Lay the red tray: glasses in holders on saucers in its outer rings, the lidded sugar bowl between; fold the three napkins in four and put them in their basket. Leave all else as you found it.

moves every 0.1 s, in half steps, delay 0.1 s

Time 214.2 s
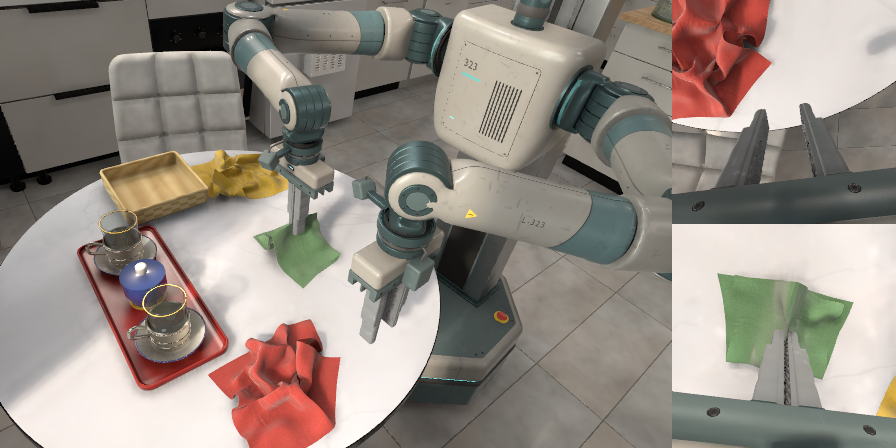C541 R499657422500600500431500573002e466586501 L533640352500600500573500568036e618581349

R501456502
R501448502
R501442502
R501438502e504462500
R499438503
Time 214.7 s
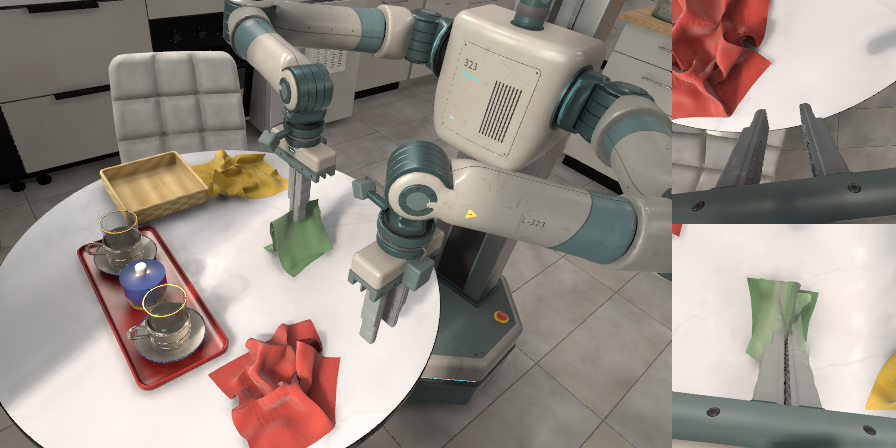C541 R499647422500600500431500573002e466582501 L533640352500600500573500568036e618581349

R491444505498502501500
R482452508
R467462514
R457470517500504500500
R449476520
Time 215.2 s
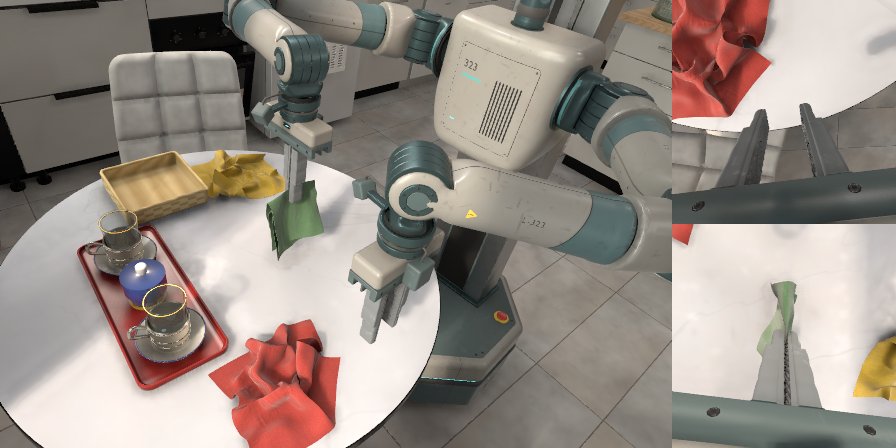C541 R495637424500600499432500573002e467575503 L533640352500600500573500568036e618581349

R446478519500504500500
R445478520500504500500
R445478520500504500500
R445478520500504500500
R445480520500504500500
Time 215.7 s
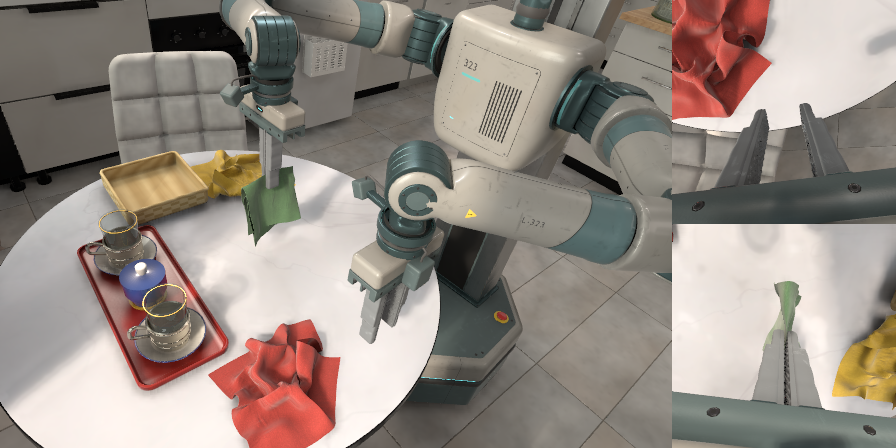C541 R484632427500600500434501575002e465574509 L533640352500600500573500568036e618581349

R445480520500506500500
R446480519
R446478522499504503500
R446478522499504503500
R449480520
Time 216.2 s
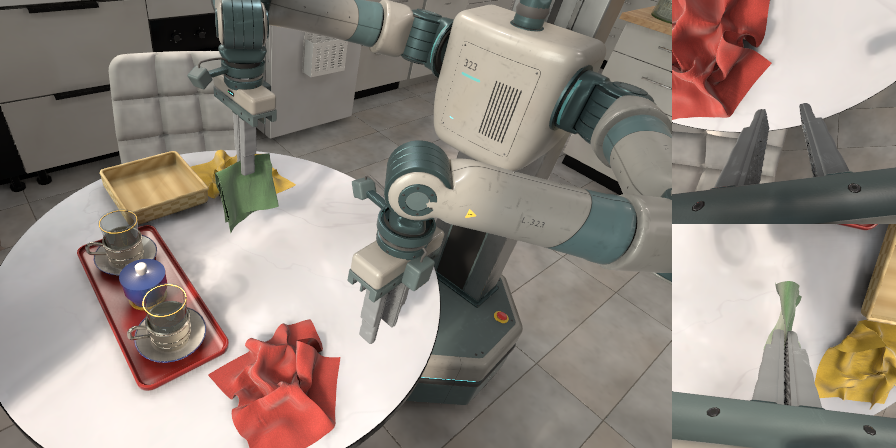C541 R472628431500600499437501577002e463573515 L533640352500600500573500568036e618581349

R454482517500504500500
R462484514500504500500
R472488511
R483492507
Re502492499
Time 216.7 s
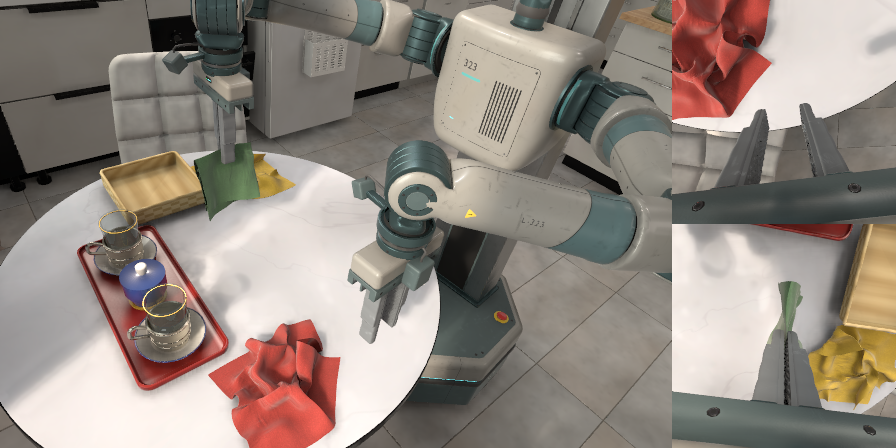C541 R463625434500600499438501579002e463572518 L533640352500600500573500568036e618581349

hold
hold
hold
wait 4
R495496503500506500500
R488496507497510499500
